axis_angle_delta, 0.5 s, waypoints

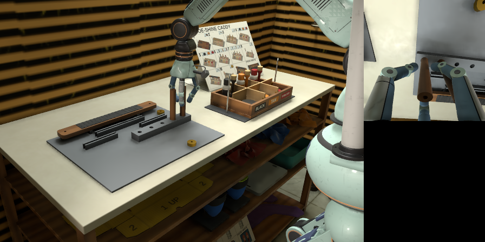R 497 157 90, 0 0 -100, 38 92 1, 32, tips 0 -24 147, 21 12 147, -21 12 147. Base. Camera -284 945 527, 64 -64 -43, -70 -71 2

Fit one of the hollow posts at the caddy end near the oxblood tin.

position: 0.0 0.0 0.0; gripper: 0.2; thumb: 0.0 1.0 0.0; index: -1.0 -0.6 0.0; middle: 1.0 -0.5 0.0
